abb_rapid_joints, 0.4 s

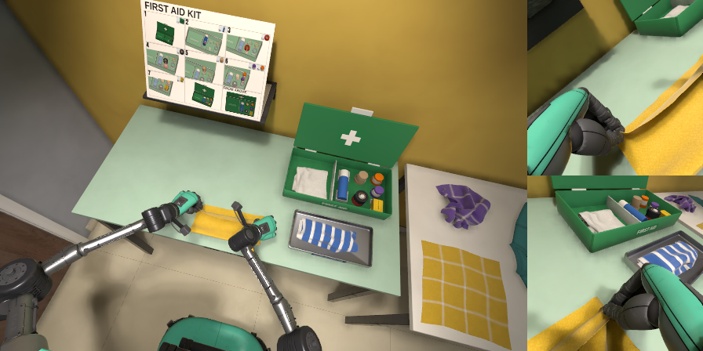R joints 46 16 -50 87 1 -91 106, 600 -91 55, 29 21 -93, 57 -82 -1, 0, tips 20 45 124, 16 54 126, 5 40 122, -13 47 122, -28 49 109. L joints 65 51 -78 96 41 -36 49, 594 155 58, 16 -17 -97, -95 24 -20, 0, tips 13 -43 124, 19 -52 126, 3 -48 125, -13 -47 122, -27 -49 109. Torso joints 271. Base. Camera 272 -130 1019, 48 7 -87, 24 -97 5
T_ROB_R: MoveAbsJ [46.1,16.3,-50.2,86.9,0.6,-90.9,105.6], vmax, fine, tool0;
T_ROB_R: g_MoveTo 0.0;
T_ROB_R: Set_thumb [20.3,44.7,124.0];
T_ROB_R: Set_index [16.4,53.6,126.2];
T_ROB_R: Set_middle [4.8,40.5,121.8];
T_ROB_R: Set_ring [-12.9,47.1,122.0];
T_ROB_R: Set_little [-27.8,49.1,109.1];
T_ROB_L: MoveAbsJ [65.2,51.4,-78.4,95.8,40.9,-36.4,48.7], vmax, fine, tool0;
T_ROB_L: g_MoveTo 0.0;
T_ROB_L: Set_thumb [13.3,-43.4,124.0];
T_ROB_L: Set_index [19.3,-51.8,126.0];
T_ROB_L: Set_middle [2.9,-48.5,125.5];
T_ROB_L: Set_ring [-12.8,-46.7,121.8];
T_ROB_L: Set_little [-27.3,-48.9,109.4];
Set_torso [271.2];
Set_base [0.0,0.0,0.0];

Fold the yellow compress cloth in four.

T_ROB_R: MoveAbsJ [46.1,16.2,-50.2,86.2,0.4,-90.3,105.7], vmax, fine, tool0;
T_ROB_R: Set_thumb [17.9,68.7,112.3];
T_ROB_R: Set_index [19.6,34.8,118.9];
T_ROB_R: Set_middle [4.5,39.8,120.9];
T_ROB_R: Set_ring [-12.9,47.4,122.0];
T_ROB_R: Set_little [-27.8,49.9,109.1];
T_ROB_L: MoveAbsJ [65.1,50.9,-78.5,94.8,41.1,-35.9,48.2], vmax, fine, tool0;
T_ROB_L: Set_thumb [18.3,-69.4,112.3];
T_ROB_L: Set_index [19.6,-34.8,119.0];
T_ROB_L: Set_middle [4.5,-40.6,121.2];
T_ROB_L: Set_ring [-12.8,-46.6,121.8];
T_ROB_L: Set_little [-27.1,-49.6,109.4];
Set_base [-0.1,0.1,0.0];
